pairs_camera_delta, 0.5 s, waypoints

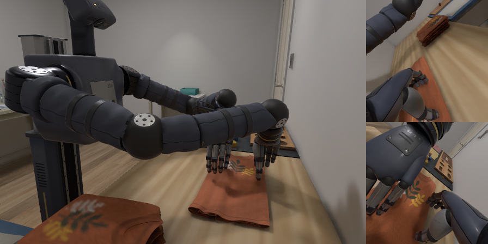R 232 144 708, -1 97 24, 30 -23 93, 73, tips 15 3 125, 21 91 125, 4 91 125, -13 91 122, -28 94 108. L 100 133 747, -1 97 23, 29 -22 93, 73, tips 15 -3 125, 21 -91 126, 4 -91 125, -13 -91 122, -27 -93 108. Base. Camera 355, 1 -97 -24

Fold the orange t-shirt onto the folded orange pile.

R: position x=-1 y=+26 z=+6 rotation rx=+0.0 ry=+0.1 rz=+0.0 grip=-1 thumb thumb_x=+0 thumb_y=+0 thumb_z=+0 index index_x=+0 index_y=+0 index_z=+0 middle middle_x=+0 middle_y=+0 middle_z=+0 ring ring_x=+0 ring_y=-1 ring_z=+0 little little_x=+0 little_y=+0 little_z=+0 | L: position x=+0 y=+26 z=+6 grip=+1 thumb thumb_x=+0 thumb_y=+0 thumb_z=+0 index index_x=+0 index_y=+0 index_z=+0 middle middle_x=+0 middle_y=+0 middle_z=+0 ring ring_x=+0 ring_y=+1 ring_z=+0 little little_x=+0 little_y=+0 little_z=+0
